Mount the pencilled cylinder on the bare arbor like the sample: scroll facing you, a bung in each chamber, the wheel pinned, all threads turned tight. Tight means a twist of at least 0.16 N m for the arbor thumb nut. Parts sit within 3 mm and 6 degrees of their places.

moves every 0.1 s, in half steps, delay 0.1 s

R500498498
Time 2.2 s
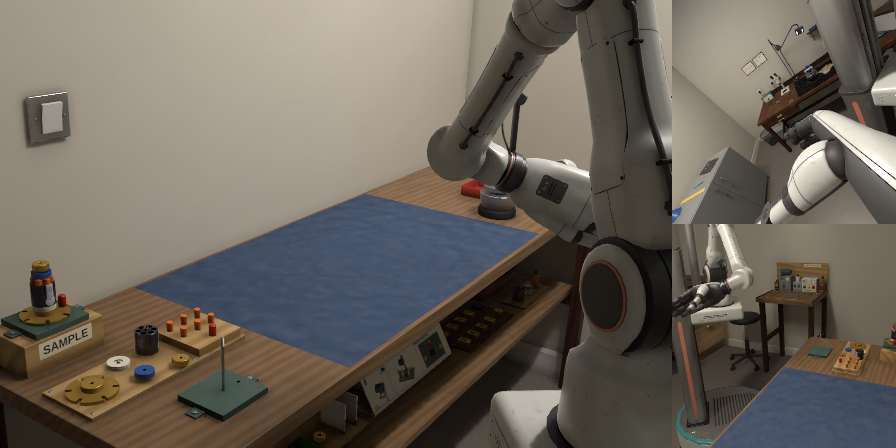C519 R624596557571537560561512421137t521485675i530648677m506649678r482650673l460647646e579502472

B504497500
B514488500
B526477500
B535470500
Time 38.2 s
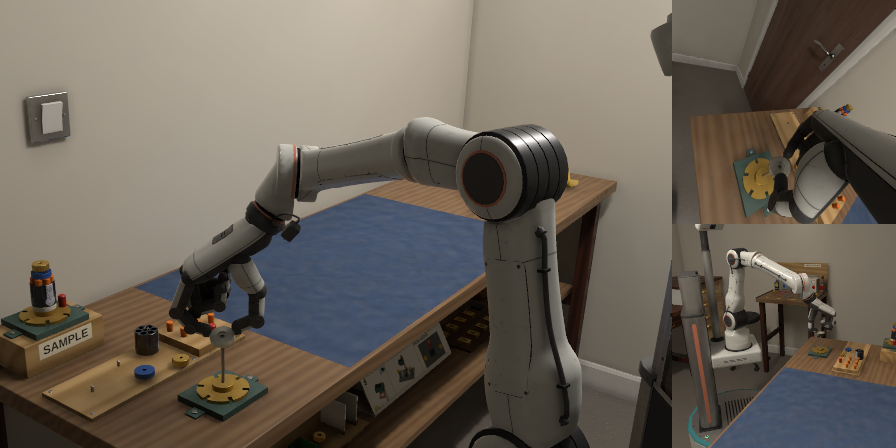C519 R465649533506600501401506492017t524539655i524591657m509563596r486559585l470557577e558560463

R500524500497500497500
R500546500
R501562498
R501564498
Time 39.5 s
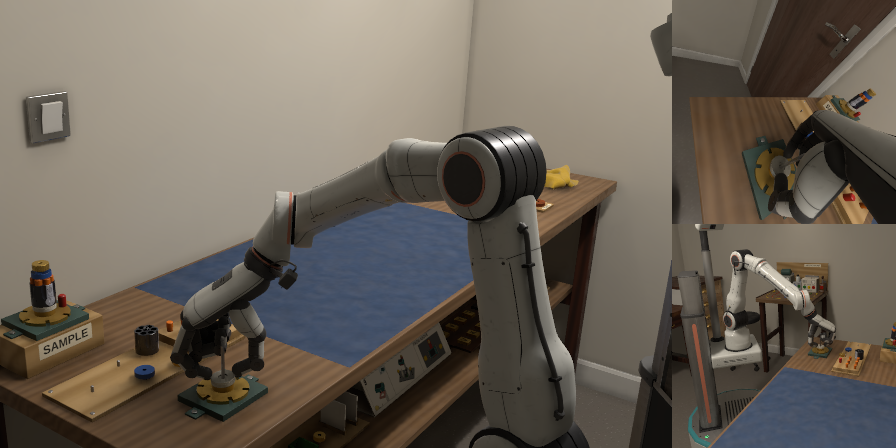C519 R465669533507600500401507492017t524539655i524591657m509563596r486559585l470557577e553561469

R500500500497500497500
R500502500495500495500
Rm500500499
R502502500500500498500
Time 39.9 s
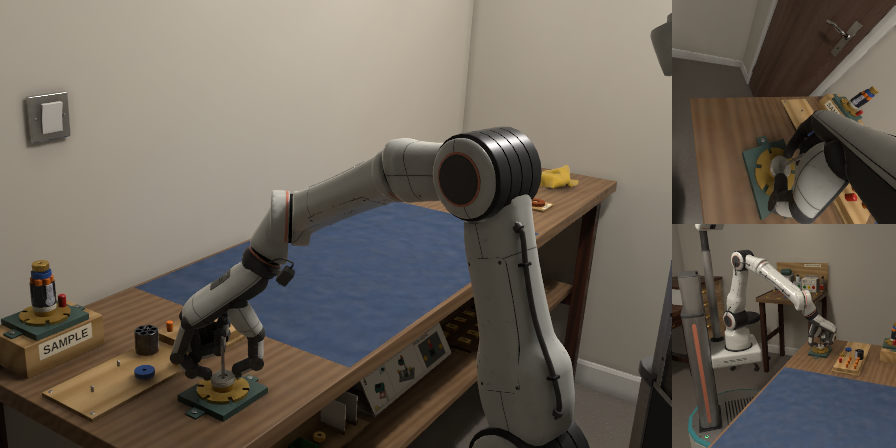C519 R465669533509600497401509491017t524539655i524591656m509563596r486559585l470557577e552562470

Rt501504499m500500498r500500499l500500499
Ri501496499m500500498r500501498
Rl500501498
Rm500500499
Rt500503499i500497499
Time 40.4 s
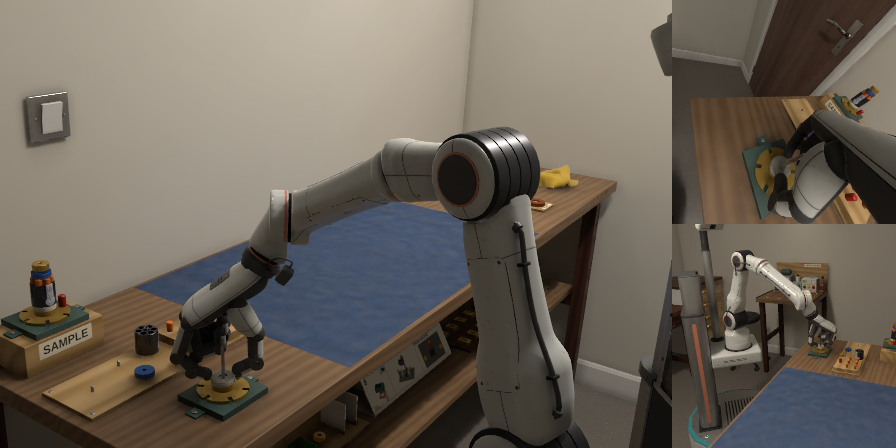C519 R465669533510599497401509491017t524539655i525591656m509563594r486560583l469558575e552562470

R501502498t500501500i500499500l500499501
Rt500499500i500501500
Rt500498500i500502500m500500501
Rt500497500i500503500
Rt500497500i500503500
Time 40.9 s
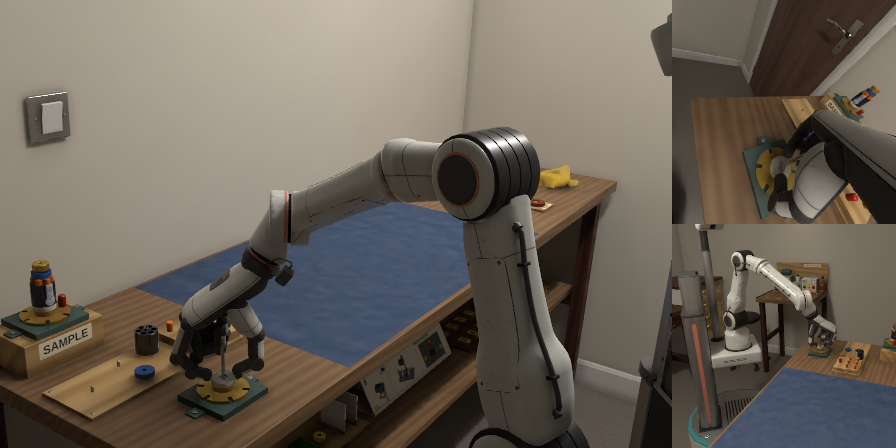C519 R465669533510599497401510491019t524538655i525592656m509563594r486560583l469557576e552562470

Rt499495500i499506500m500499503r500499503l501500502
Rt500497500m500499507r500498506l501498504
Rt500499500i499504500m500499508r500498506l501498504
Rm500500506r500499506l501498504
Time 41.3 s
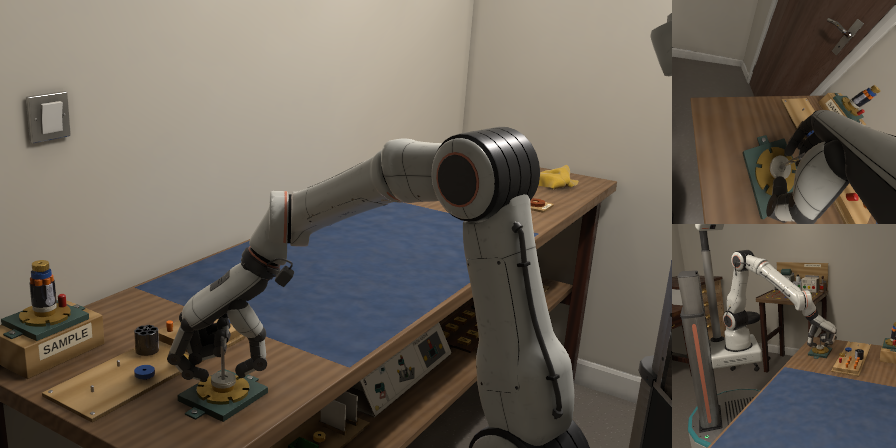C519 R465669533510599497401510491026t523533655i524598656m509562598r486559587l469557578e552562470

R500494500m500500504r500500503l501500502
R500470500r500500503l501500502
R500444498l500500502
R501420498l500500502
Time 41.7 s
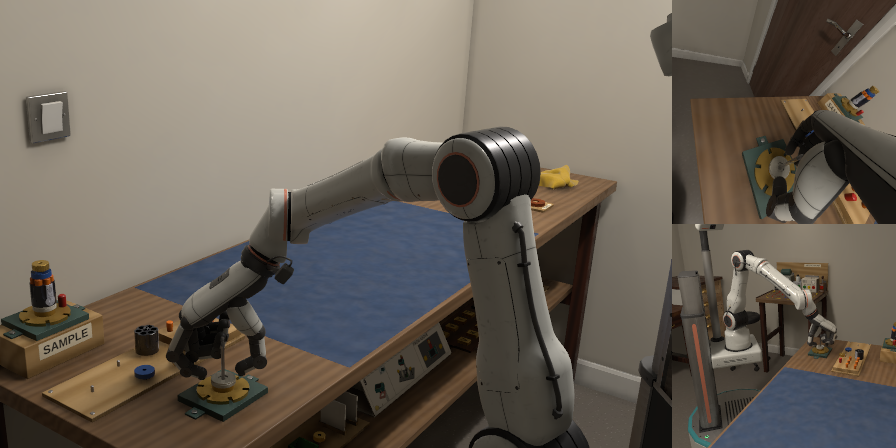C519 R465667533510599497401510491026t524533655i523600656m509561605r486558592l470555582e552562470

R501410498
R502420500
R502442500
R500470500
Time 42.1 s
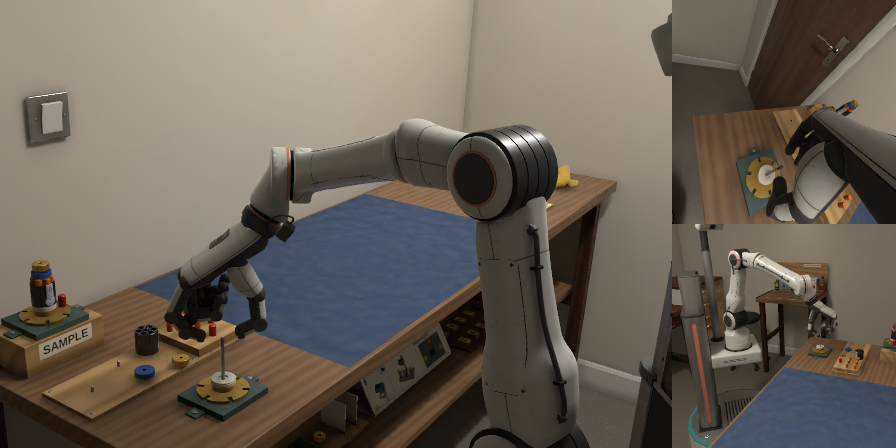C519 R465650533509600498401509491026t524533655i523600656m509561605r486557593l470555584e556560465

R500490498
hold
hold
hold
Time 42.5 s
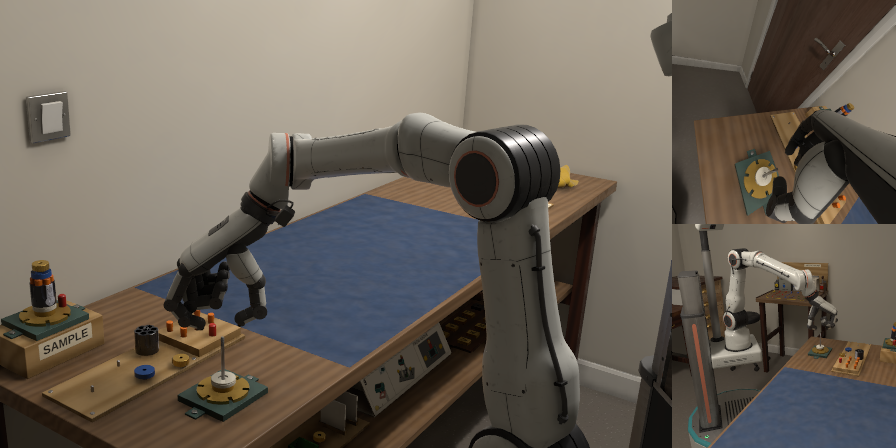C519 R465646533510599497401510491026t524533655i523600656m509561605r486557593l470555584e556560465

Rt500497505i499505507
Rt500485516i497520518
R502498500t501467521i498537520
Rt500461514i500535511
Rt498469503i501524500
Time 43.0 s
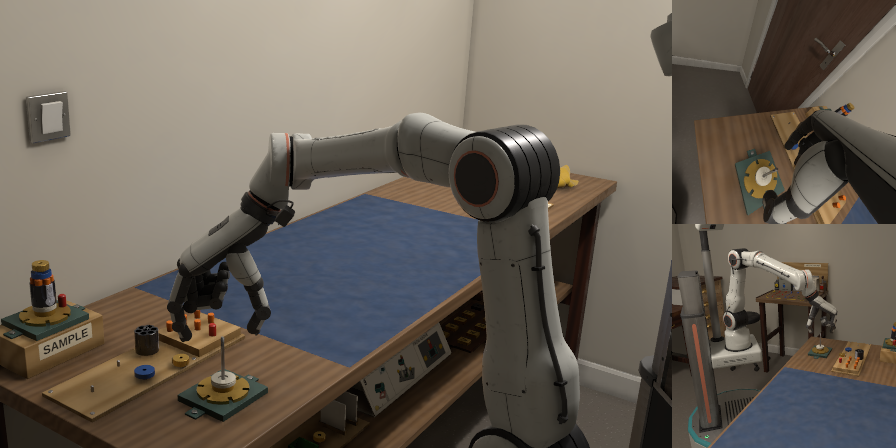C519 R465646533510599497401510491069t524507676i520633678m509561605r486557593l470555584e556560465

Rt497485498
Rt498494498
hold
hold
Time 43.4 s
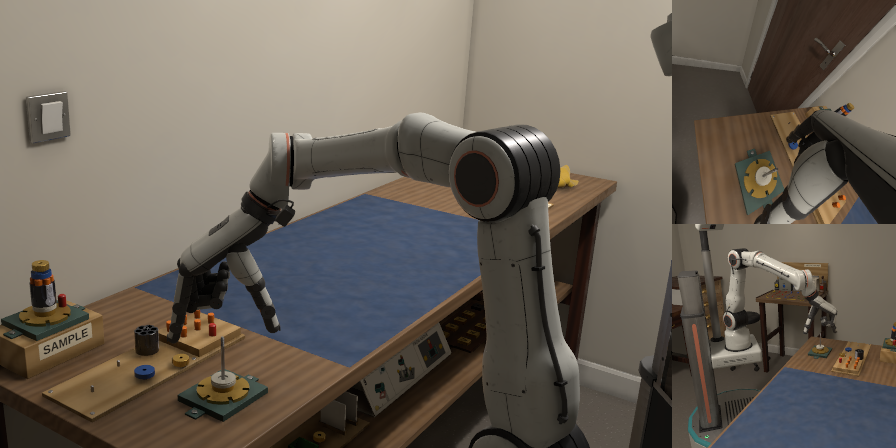C519 R465646533510599497401510491097t522485675i521645677m509561605r486557593l470555584e556560465

R487500513490504500500t500510502i500496501
R470502530480510503500t500516502i500491501
R452508550468518503500t500517501i500490500
R441510563460524505500t500512500i500495498
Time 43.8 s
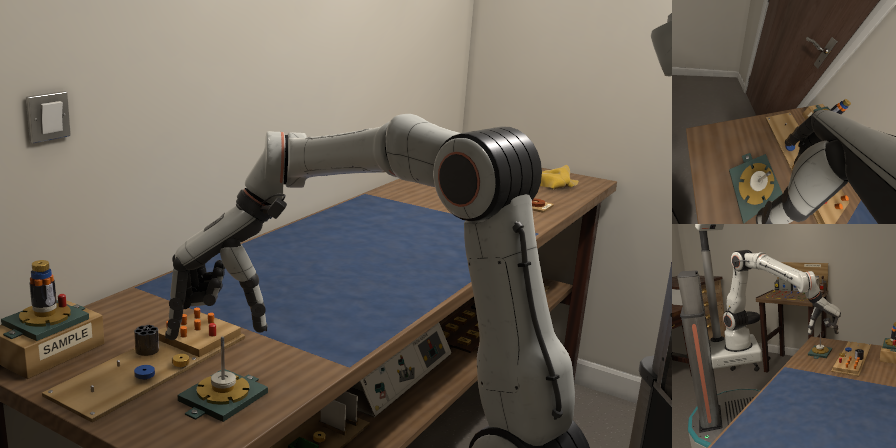C519 R460646537508599487400508495079t522497677i521634680m509561605r486557593l470555584e552562470

R435514571455526509500t499511500
R433514573453526511500t499513500i500495499
R433514573454526515500t500512500i500489500
R431516572455526517500t500510500i500487500
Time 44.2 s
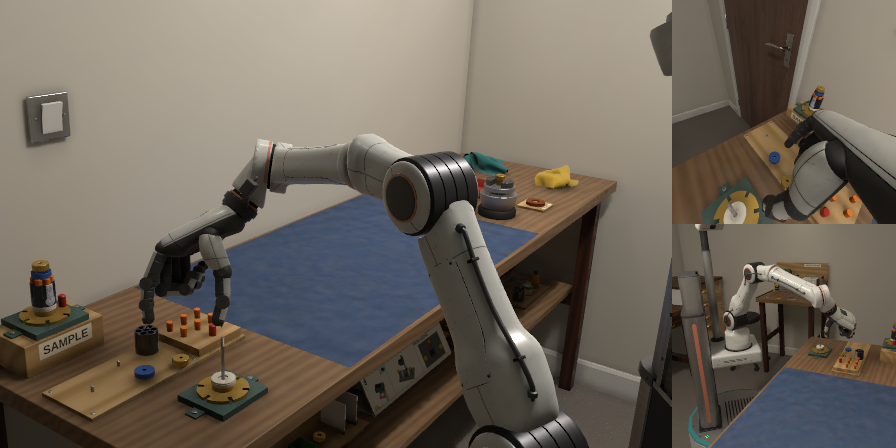C519 R445648551498589454401503512060t521513677i521628678m509561605r486557593l470555584e539575493

R434524567461524516500t500509500i500488500
R438532560466520514500t500509500i500488500
R451536546480514511500t500508500i500488500
R466536531492508508500t500499500i500498500
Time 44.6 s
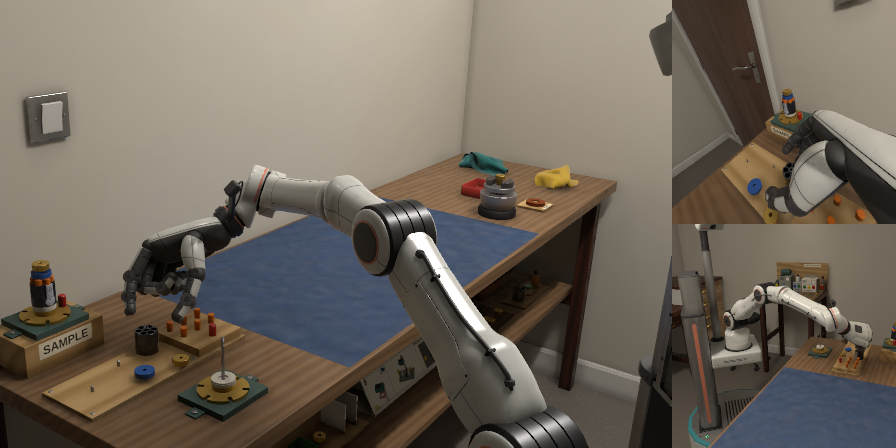C519 R431653564482572433403500526040t521525677i521611678m509561605r486557593l470555584e530598512

R480518513t500504499i500495499m500500496r500500497l501501497
R495506503t500502500i500497500m500500501r500500501l501500500
Rt500502500m500500501r499500500
Rm500501502r500500502l500500502
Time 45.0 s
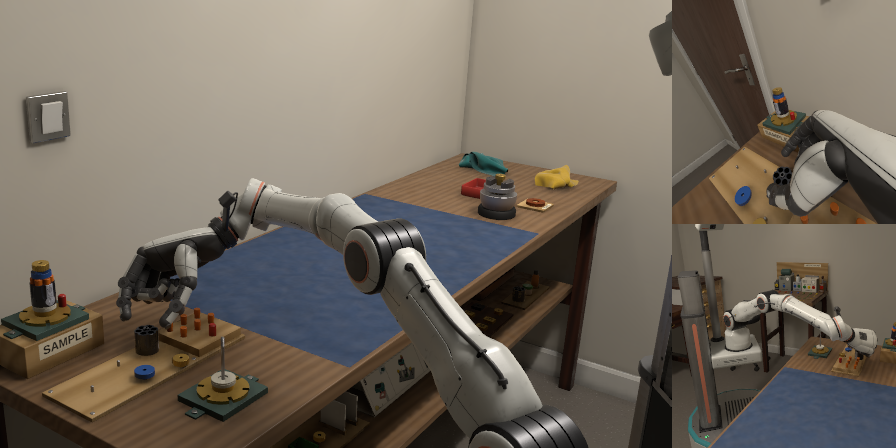C519 R427657567479570432404498528034t521529676i521605678m509561604r486557593l470555583e527607517

Rt500503500i500498500
Rt500501500i500499500
Rm500500501
Rt500499500
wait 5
R500514498500502500500
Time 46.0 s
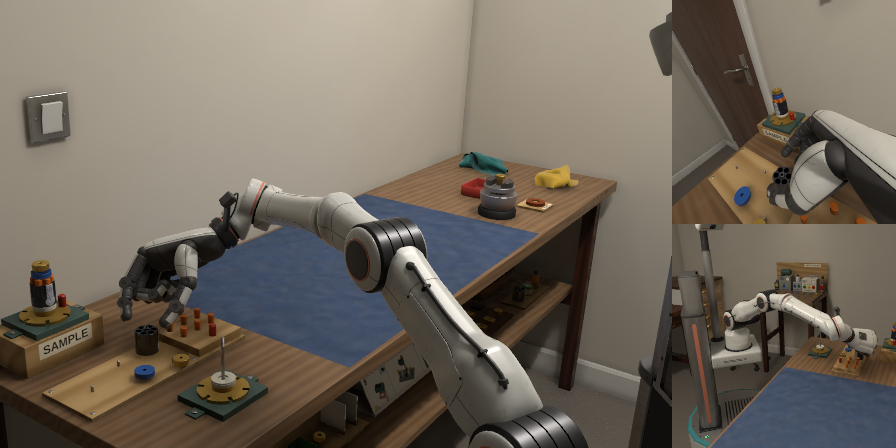C519 R427657567478570432404497528033t521529677i522604678m509562606r486557594l470555585e528606517

R500530498500504500500
R499536496
R501530498500502500500t500503500i500498500
R501518498t500505500i500495500
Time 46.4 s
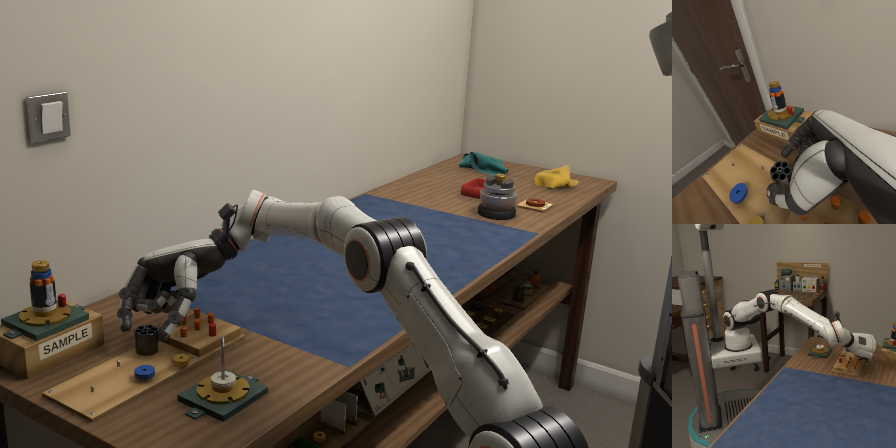C519 R427663567477570432405498530033t521529677i522604678m509562606r486557594l470555585e528606517

hold
Rt500504500i500495500
Rt500504500i499495500
Rt500504500i499495500
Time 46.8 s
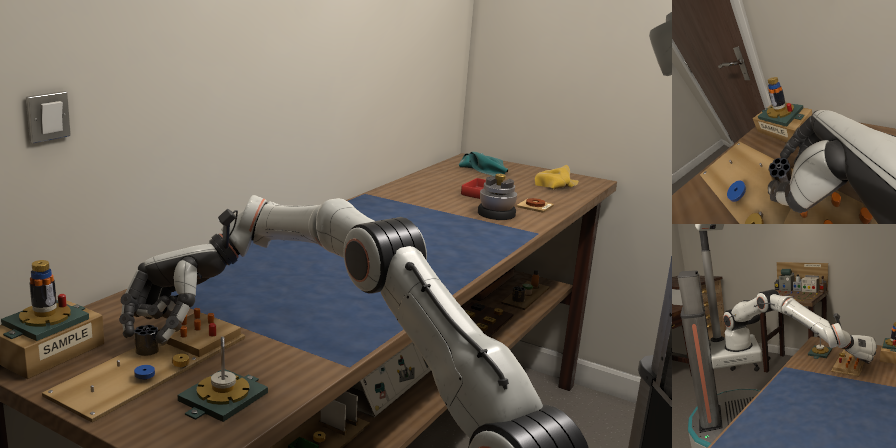C519 R427665567477570433405498530025t521534677i522598678m509562606r486557594l470555585e528607517

R502498500t500499500i500495500
Ri500494500
Rt500503499i500498499
Rt501510498i501495498m500500498r500500498l500500498
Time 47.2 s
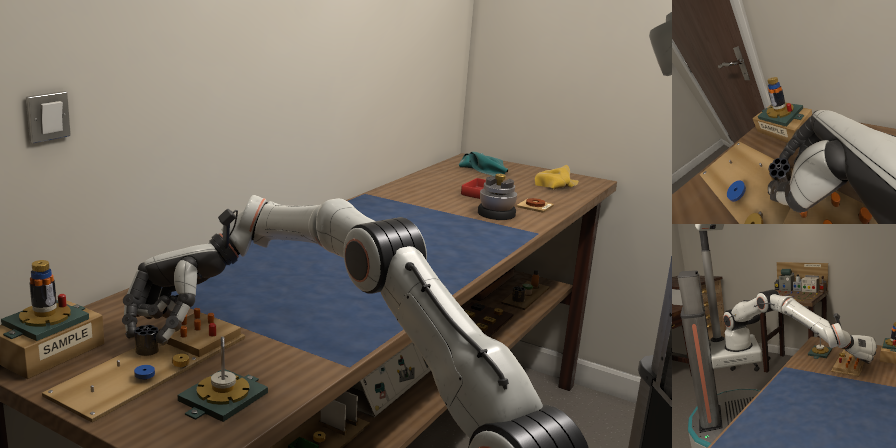C519 R427665567477570433405498530023t521533677i521593678m509562606r486557594l470555585e528607517

Rt501514497i501491497m500499495r500500496l501500496
Rt501514497i501489497r500500496l501501496
R501494498m500500495r499500496l501501496
R501486498t501512498m500500495r499500496l501501496
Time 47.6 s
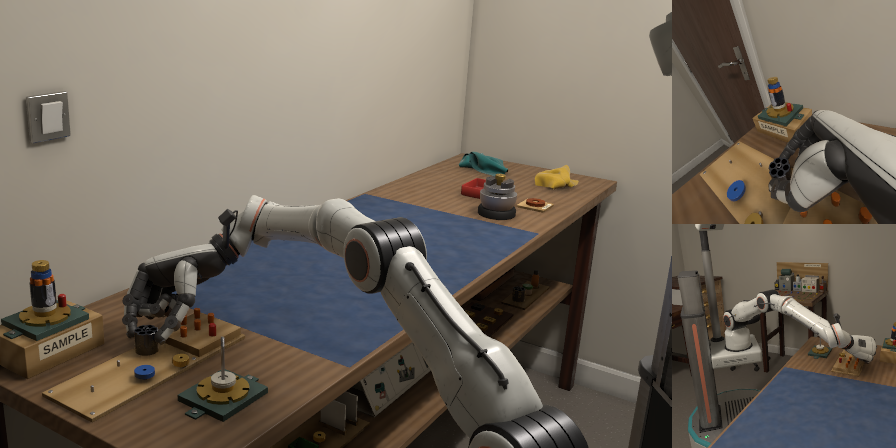C519 R427665567477570433405498530019t521537676i521593677m509561601r486557590l470556581e528607517

R501476498i502489498r500500496
R502462500m500500496r500501496l500501497
R503454497m500500496r500501496l500501497
R514446489500510500500m500500496r500501496l500501497
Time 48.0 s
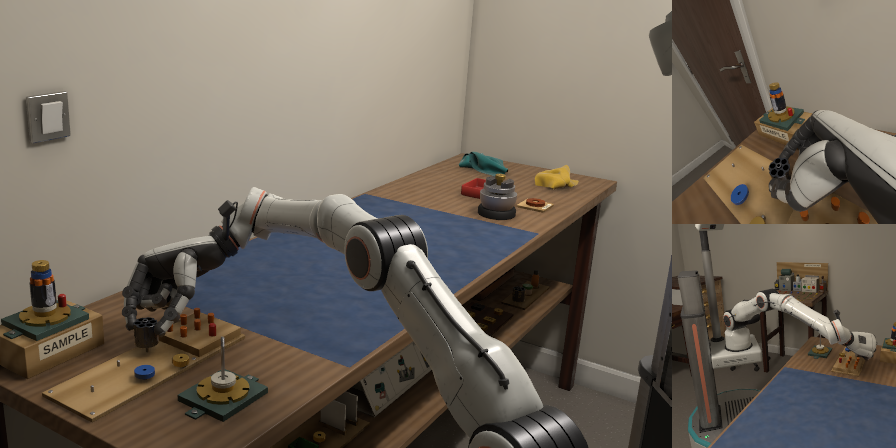C519 R427660567477570433405498530019t521537676i522593678m510562595r486558585l470557576e528606516

R528444479500520500500m500500496r500501496l500501497
R539448472502524500500
R542464468502528500500m500502498r499502498l500501499
R543474463500530500500
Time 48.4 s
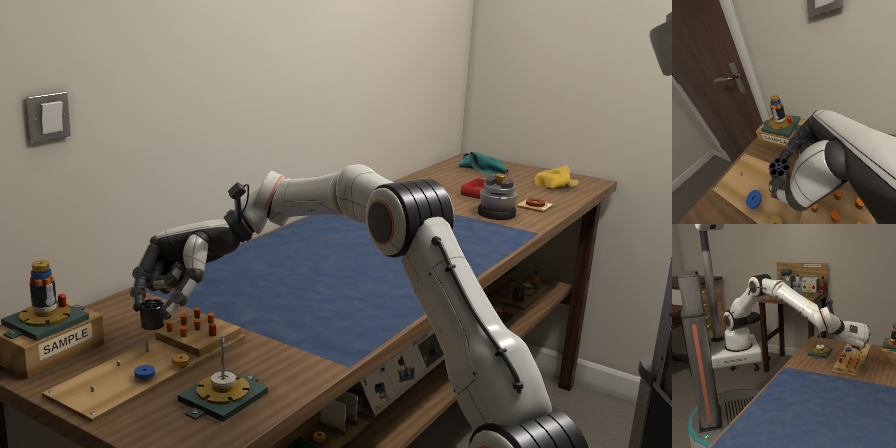C519 R432650562467570437410498544019t521538676i522593678m510562591r486559580l469559573e535589507

R545478463500530500500
R546478460500532498500
R551474455500536498500
R552472453500538498500
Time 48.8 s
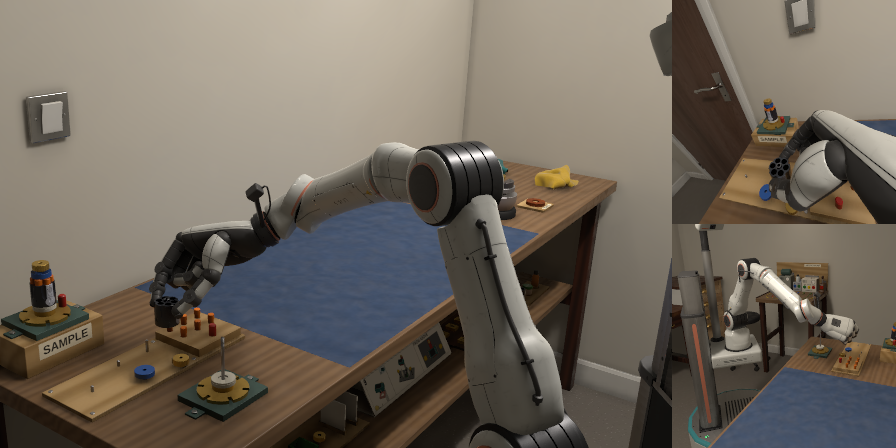C519 R441645555452570447424497565020t521538676i522593678m510563590r486560580l469559573e546571489

R554472452501538498500
R554472450501538498500
R555472448500540498500
R557476445500538498500
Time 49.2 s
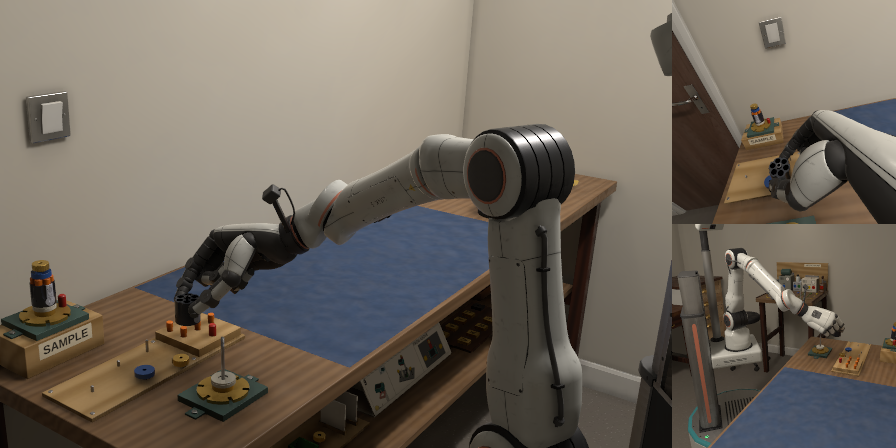C519 R452639546438570464448497585020t521538676i522593678m510563590r486560580l469559573e560560465

R560482443500534498500
R557490445500526498500
R547504454501512498500
R530510470
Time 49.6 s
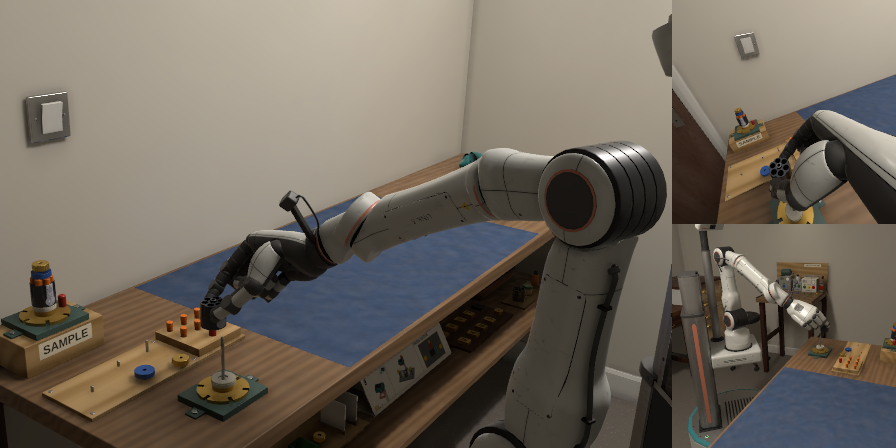C519 R464636535431569481471497596020t521538676i522593678m510563590r486560580l469559573e576558440

R512506489500498498500
hold
hold
hold
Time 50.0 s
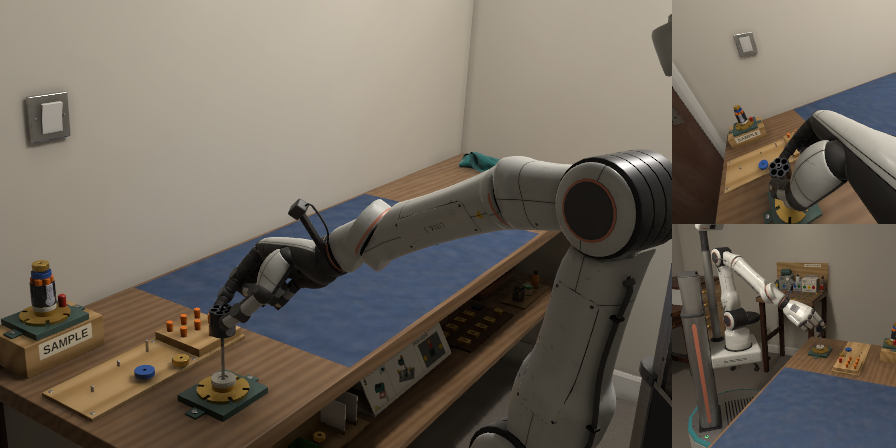C519 R467638533431570481471497596020t521538676i522593678m510563590r486560580l469559573e579559435

hold
Rt503511498m500501499r500501499
hold
hold
R499502502500488500500
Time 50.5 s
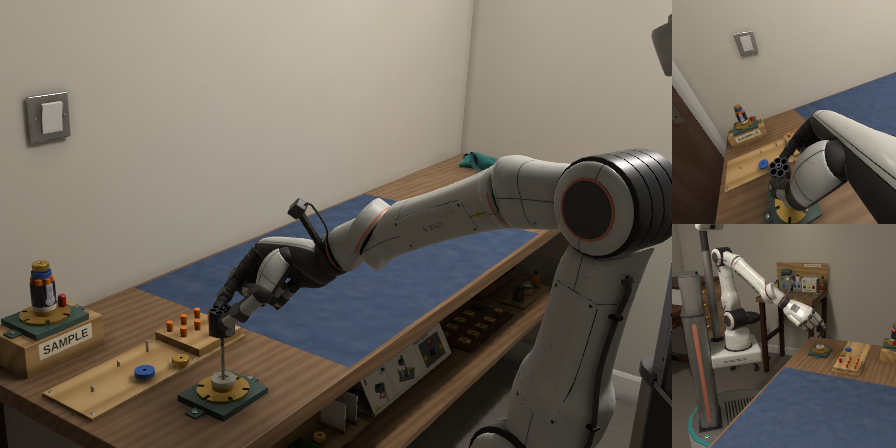C519 R467638533431570480470497595020t522537677i522593678m510564589r486561580l469559573e579559436

R499504504500480500500
R499504506500486500500
R500502502
hold
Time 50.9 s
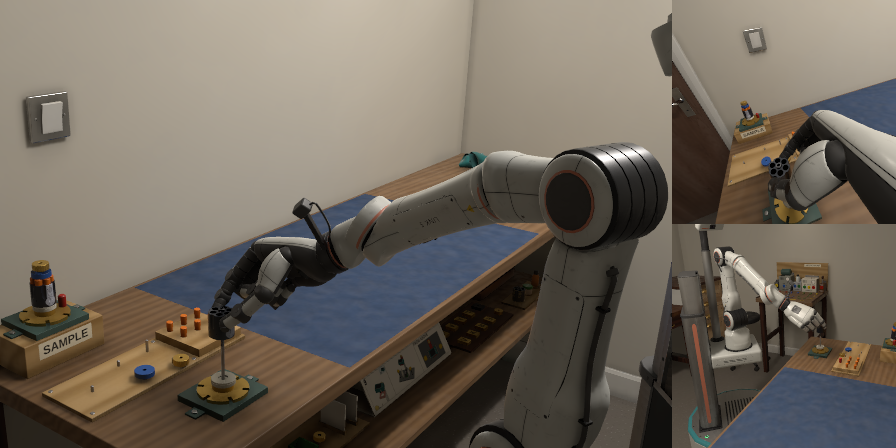C519 R467639533434570474461497592020t523537677i522593678m510564589r486561580l469559573e576558440

R501504498
R500506498
R500506500
R500504500t500512497
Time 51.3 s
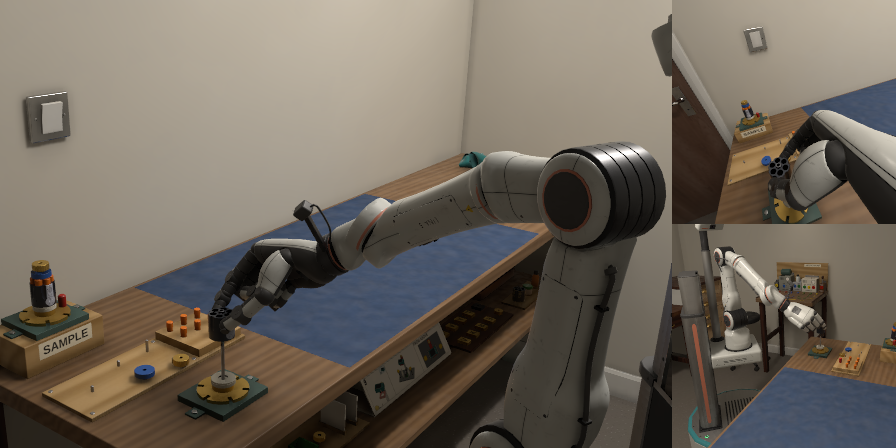C519 R467640533434570474461497592020t523537677i522593678m510564589r486561580l469559573e575558440

hold
hold
R500498500
R500494500
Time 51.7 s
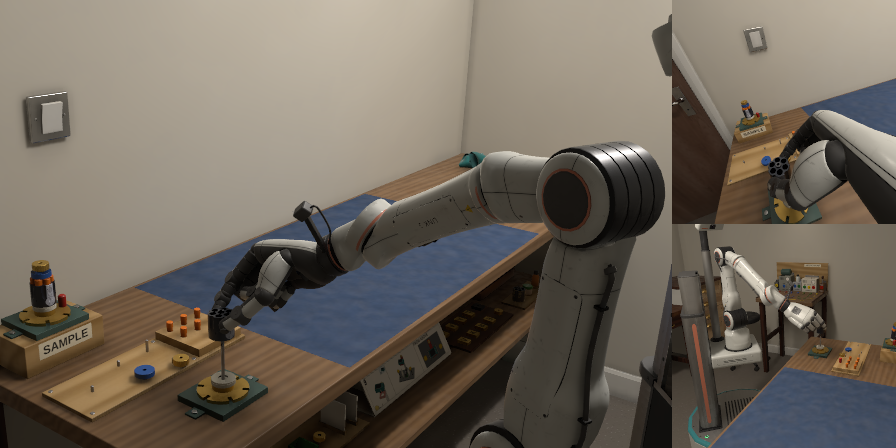C519 R467640533434570474461497592020t524538676i522593678m510564589r486561580l469559573e575558440

hold
R500496498
hold
hold
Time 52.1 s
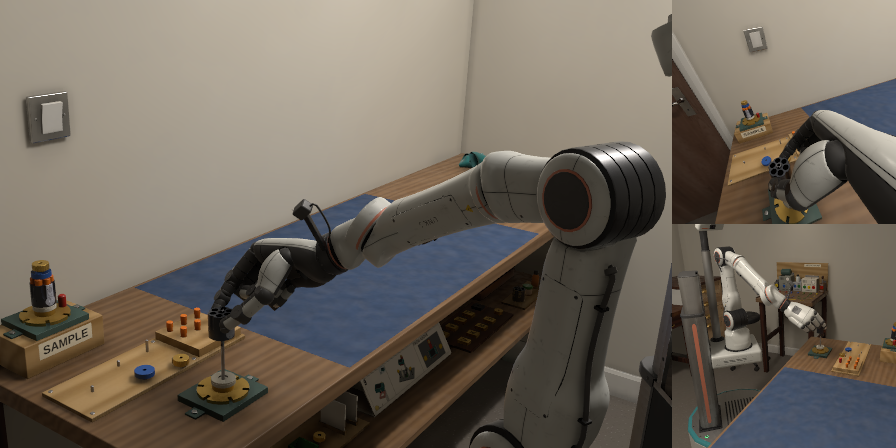C519 R467639533434570474461497592020t522538676i522593678m510564589r486561580l469559573e575558440

R502498501500496500500
R502498501500492502500
R500500502
hold
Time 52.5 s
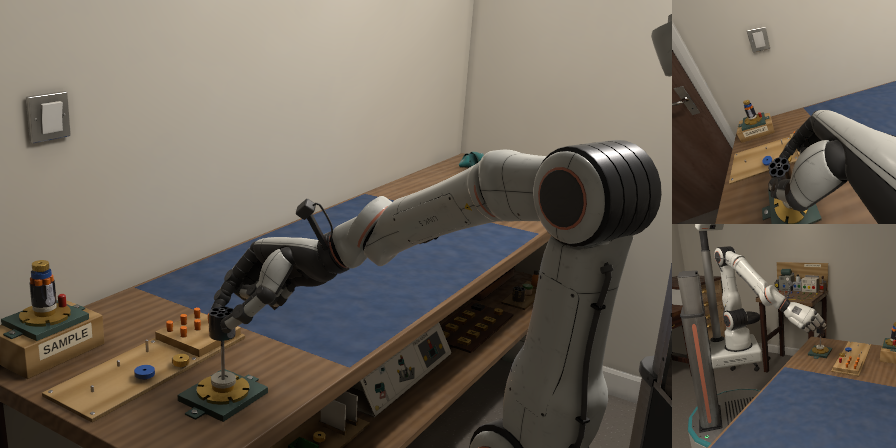C519 R467639533434570472458497591020t522538676i522593678m510564589r486561580l469559573e575558441

R500500500
R502502500
R502506500
R500506500
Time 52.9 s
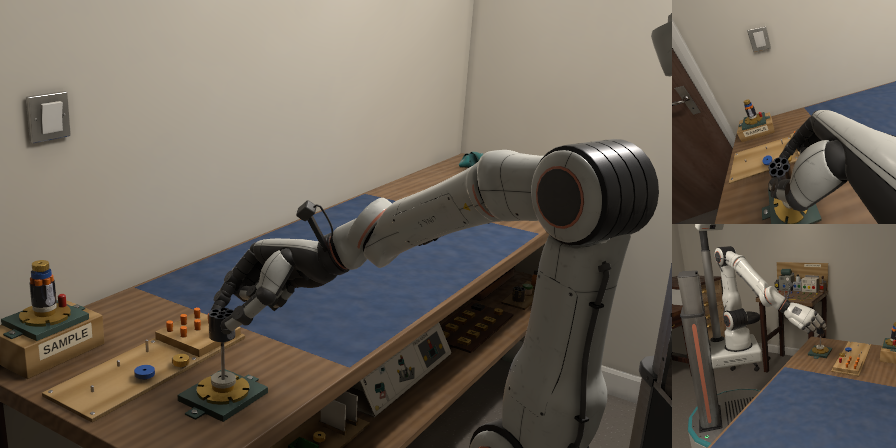C519 R467640533434570472458497591020t522538676i522593678m510564589r486561580l469559573e574558441

R500504500
hold
hold
hold
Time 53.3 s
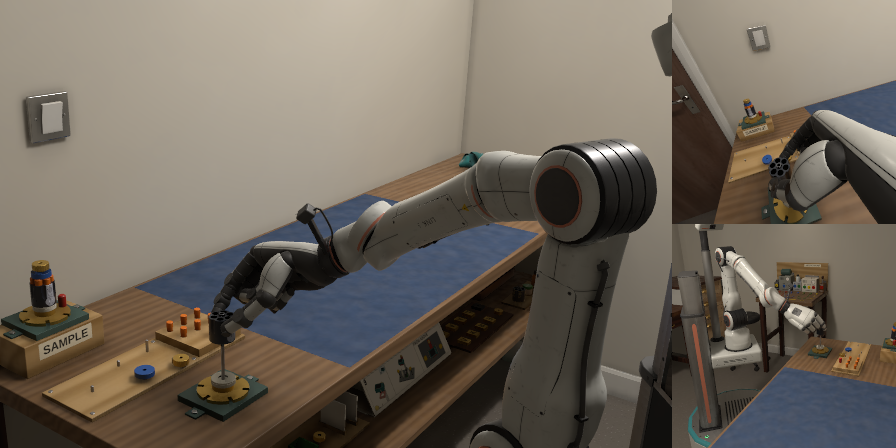C519 R467641533434570472458497591020t522538676i522593678m510564589r486561580l469559573e574558442

R500508498500502502500
R500520498500504500500
R500540498
R500554498
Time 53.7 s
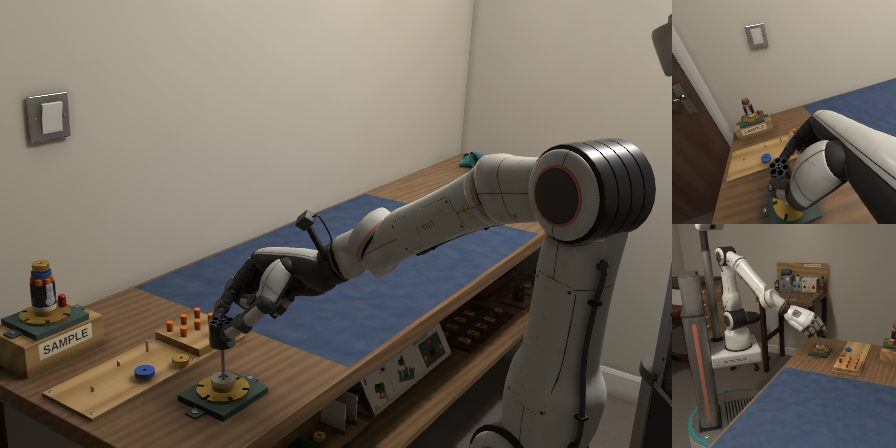C519 R467645533434570473460497591020t522538676i522593678m510564589r486561580l469559573e573558443

R502560500
R500554500
R500540500502502501500
R500524500
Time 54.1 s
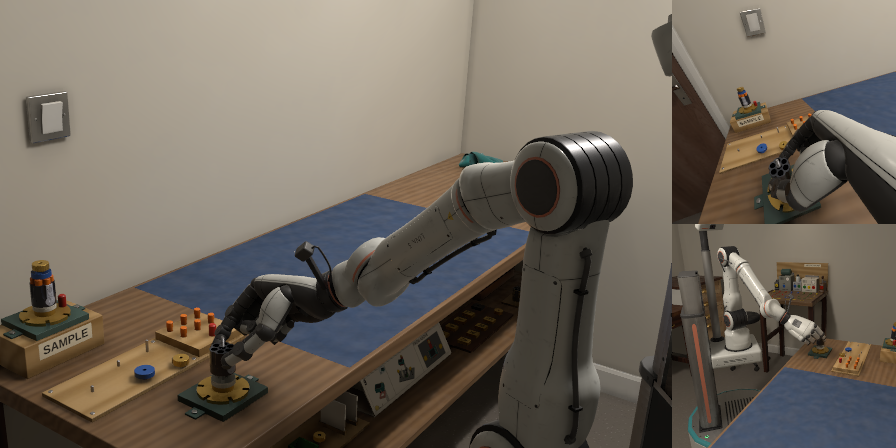C519 R467657533434570473459497591020t522537676i522593678m510564589r486561580l469559573e570558448

R501510498
R500502500
hold
hold
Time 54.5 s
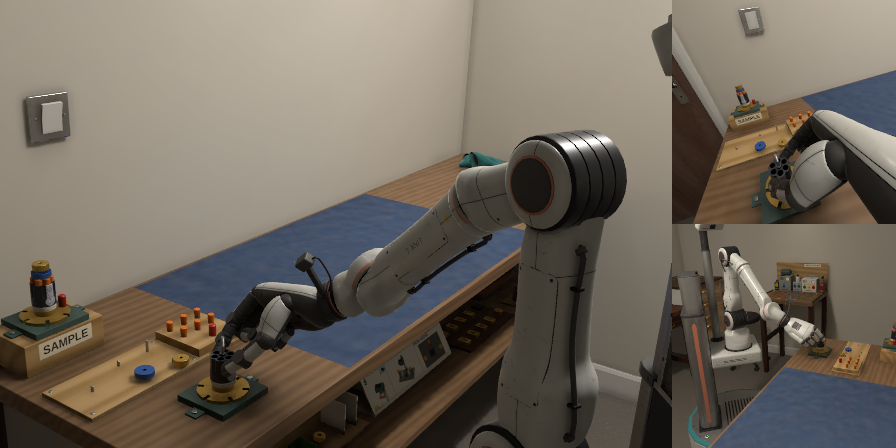C519 R467659533433570474460496592020t522537676i522593678m510564589r486561580l469559573e569558450

hold
R500500498t500506499i501494499
Rt501500500i500499500
Rt500499500i500501500
Rt500498500i500501500
Rt500498500i500502500
Rt500497500i500503500
Rt500495500i500507500m500498506r500500504l501498503
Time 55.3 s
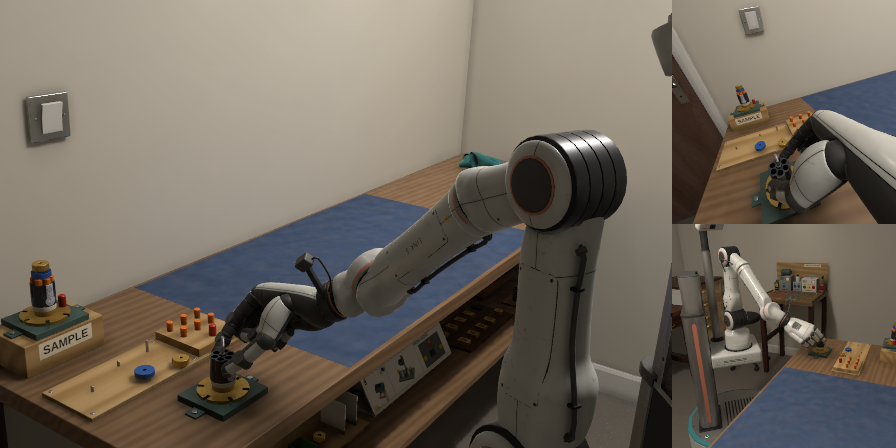C519 R467659533433570474460496592025t522534676i522596678m510564589r486561580l469559573e569558450

Rt500497500m500497510r500498505l501497505
Rm499497511r500497510l501497508
Rm499500509
R500484500m499501506r500500505l500500504
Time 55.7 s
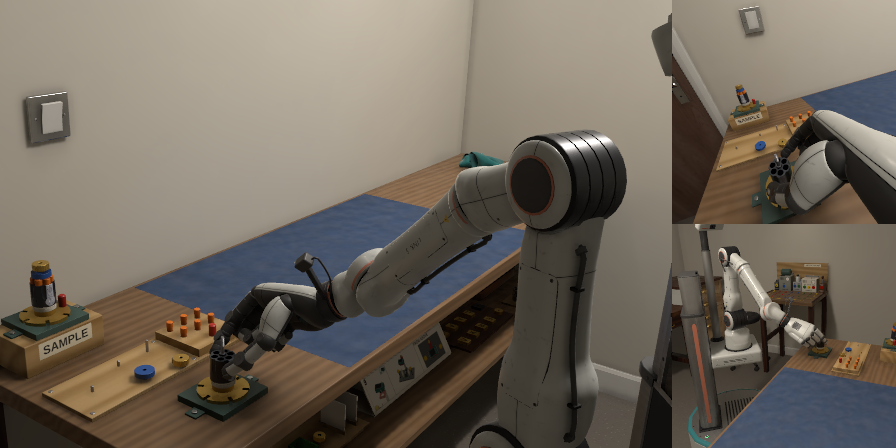C519 R467659533433570474460496592029t522531676i522602678m509561599r486558586l469556578e569558450

R500460500m500501503r500500503l501500503
R499434502500500498500t499506500i499493500m500500502r500499504l501500503
R495416505501500496500t500511500i500487500r500499503
R489430515504500489500t499511500i500486500
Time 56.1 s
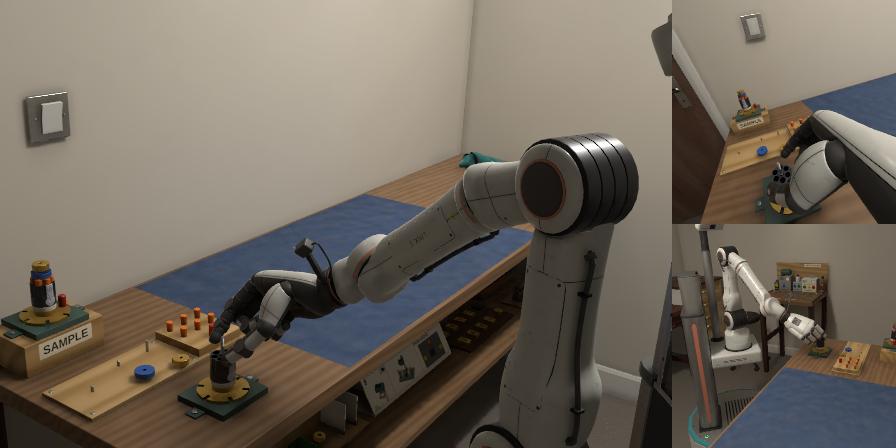C519 R467651533433570474460496592028t522532676i521601678m509561604r486557593l470556583e572558446

R480468527508500480500t500509500i500493499
R472496537510502475500t500503500i500496499
R470502540512504474500t500502500i500499500
R472502539513504476500t500501499i500495499r500500499
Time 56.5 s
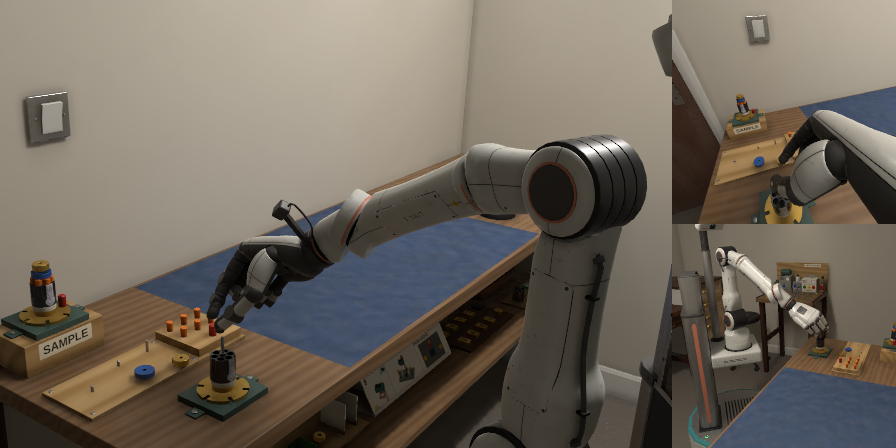C519 R463643539443579478461497592010t521544677i522588678m509561605r486557594l470556584e572558446

R472504537511504477500t500500499i500499500r500501500
R471506536511504477500t500501500i500501500r499500500
R472506537513502476500r500500501
R472506537513502476500
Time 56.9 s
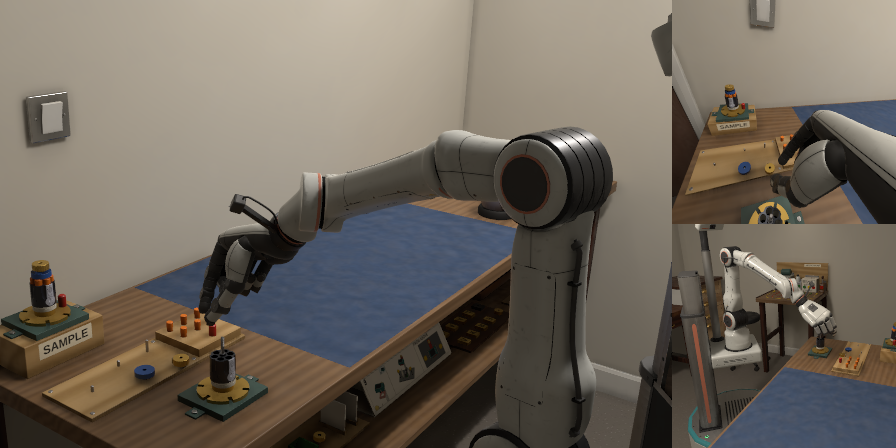C519 R457644548458589486462497593008t522545676i522586678m509561605r486557594l470556584e566558454

R469508542512504472500
R466510547513506470500
R464512550515506470500
R460524555515504470500r500500499
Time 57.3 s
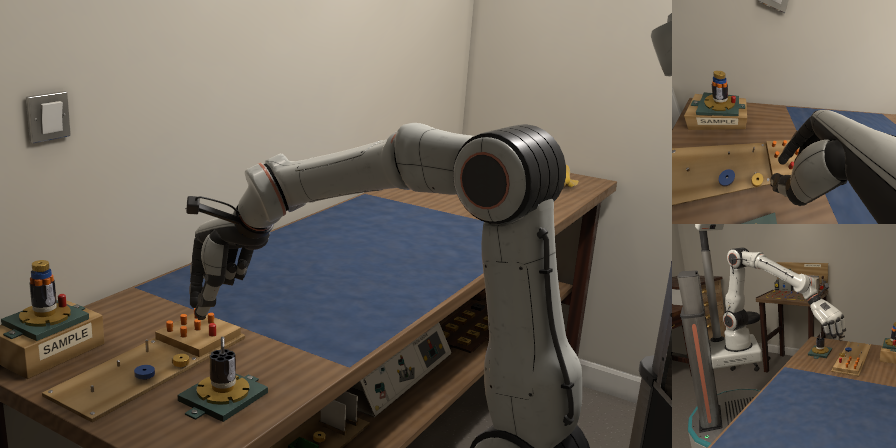C519 R451646558476597494464497593008t522546676i522587678m509562605r486557594l470556584e555560463

R455542562515504468500
R462556556511504477500
R476554539506502490500m499500500
R491534521
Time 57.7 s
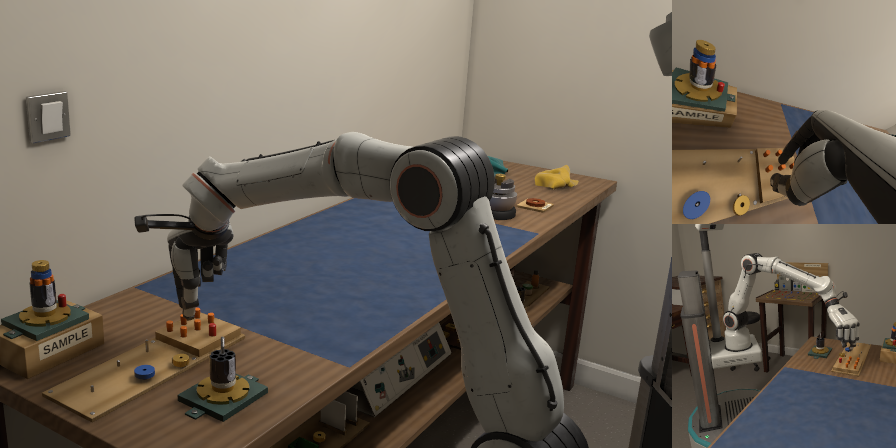C519 R443654571497600503466496594008t522546676i522587678m509562605r486557594l470556584e539567475

R500512508
Ri501500500
hold
hold
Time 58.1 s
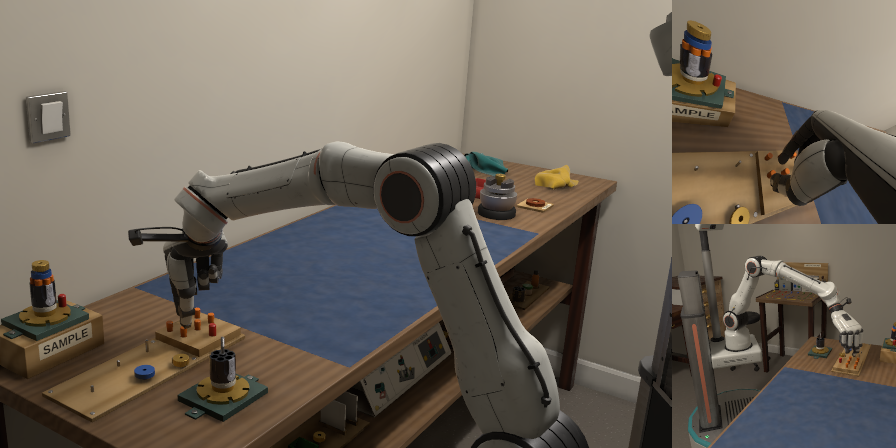C519 R442659574498600504466496594008t522546676i523587678m508562606r486557594l470556584e536570478

R501498498
Ri500501500
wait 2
R501508498
R501520498
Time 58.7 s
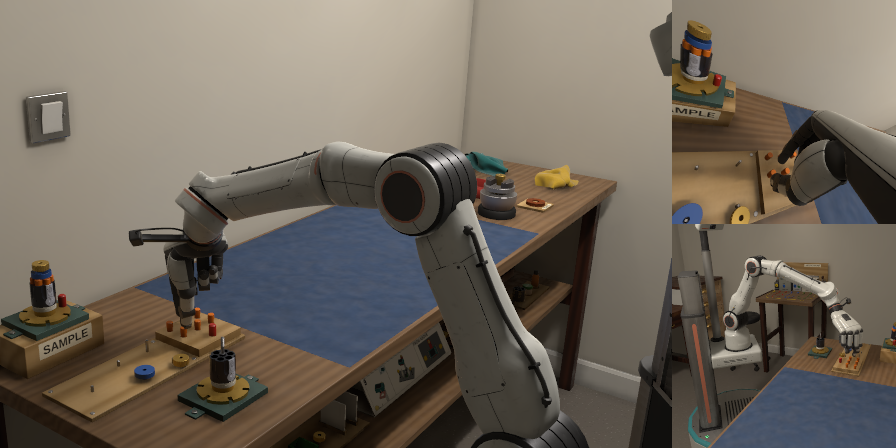C519 R442659574498600504466495594008t522546676i524587678m508562606r486557594l470556584e536569477

R502528500500498500500
R502526500
R501516498
hold
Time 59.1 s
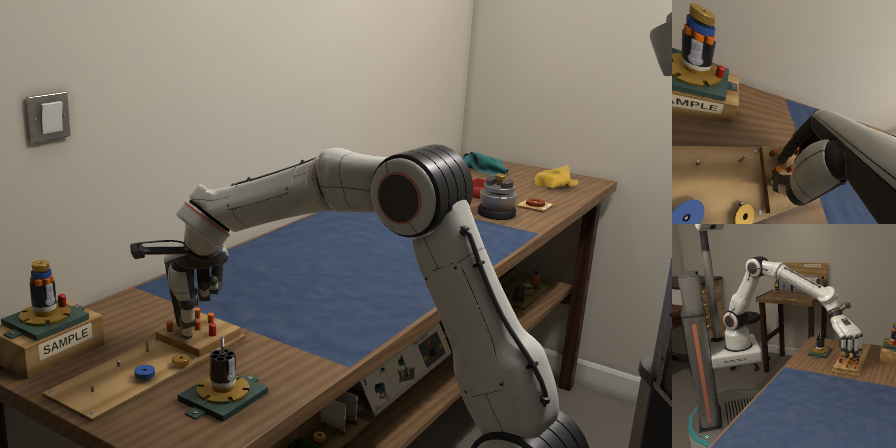C519 R442665574498600504465496594008t522546676i524587678m508562606r486557594l470556584e535570478

R501498498
hold
Rt500504500i500497500
Rm499500500
Rt500504500i500497500
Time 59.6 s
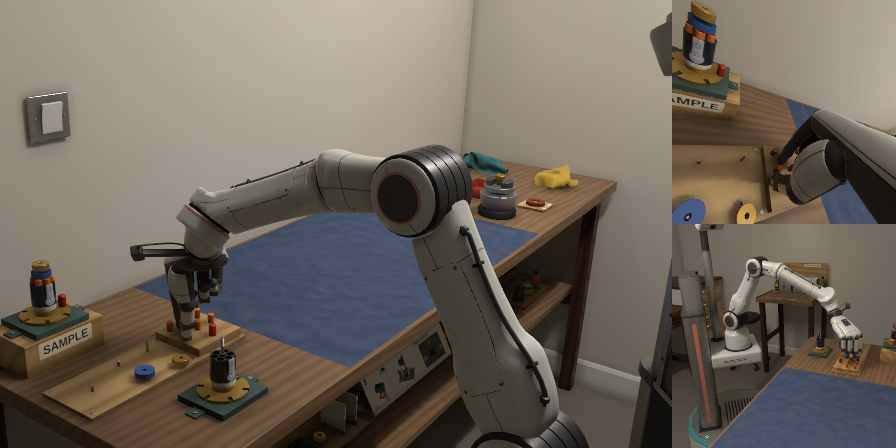C519 R442665574498600504465496594005t522548676i524586678m508562605r486557594l470556584e535570478

Rt499503500i500497500
Rt499503500i500497500
Rt500503500i500497500
Rt500499500i499500500m501500500
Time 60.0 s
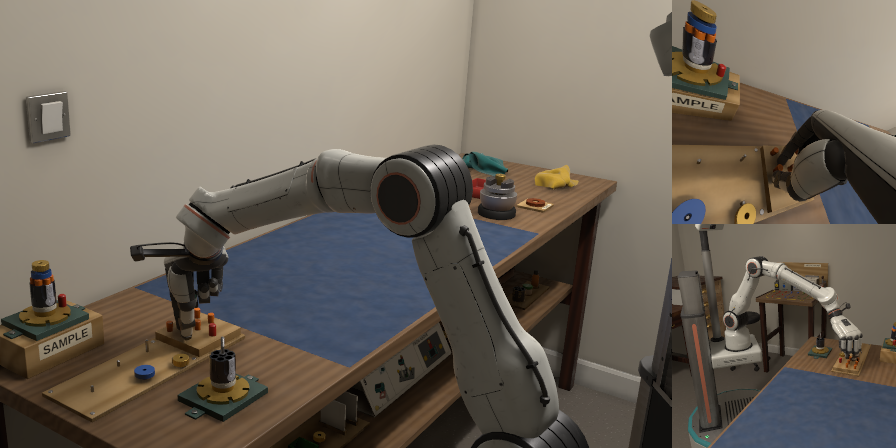C519 R442665574498600504465496594000t521551677i524583678m507562605r486557594l470556584e535570478

Rt501503499i500497499m501500499r500500499l500500499
Rt501507498i501494498m501500495r500500496l500500496
Ri501494498r500500496l501501496
R502484500i500494498m501500495r500500496l501501496
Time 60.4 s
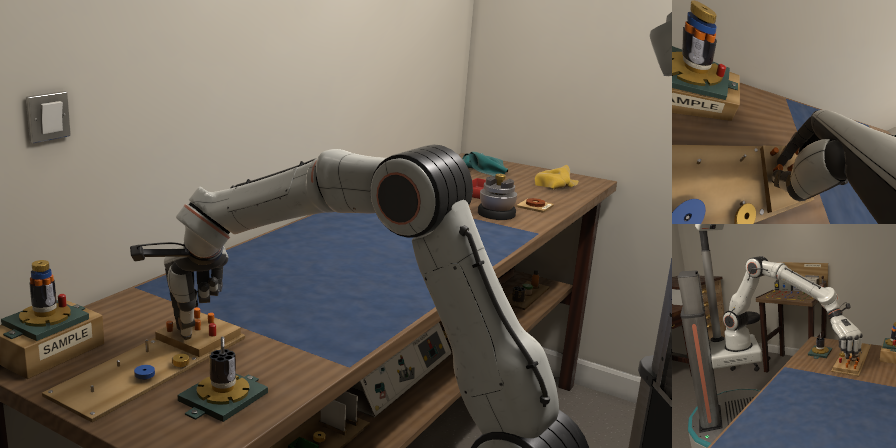C519 R442665574498600504465496594000t522552676i524582678m508562602r486557591l470556582e535570478

R502464500m501500496r500500496l501501497
R508444484m501500496r500500496l501501497
R519436460m500500496r500501496l500501497
R530438437m500500496r500501496l500501497
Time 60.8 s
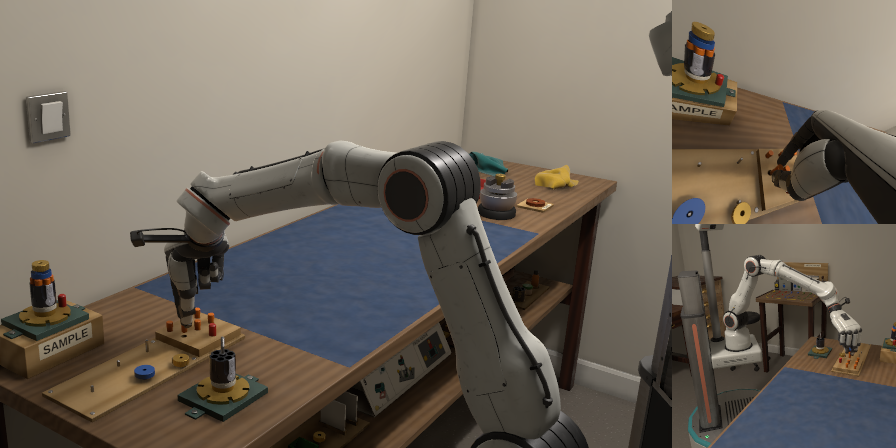C519 R443657571498600504465495594000t521552676i523581678m509562597r486557586l470557577e537569477

R540448419m500500496r499501496l500501497
R546456407500500498500t500507498m500500496r499501496l500501497
R547458405m500500496r499501497
R545458405
